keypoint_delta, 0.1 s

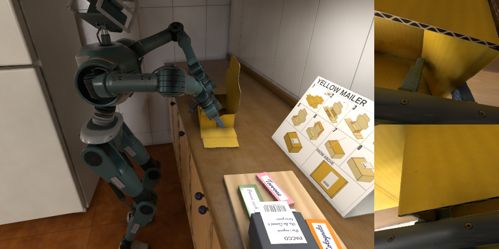R 146 529 941, 53 85 1, -1 0 100, 2. L 146 509 1156, 51 86 -3, -1 4 100, 41. Base. Camera 552, -1 49 87, 100 2 0

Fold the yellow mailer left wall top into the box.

R499503499501500507502500498 L502505495497498504497503513 B500500500
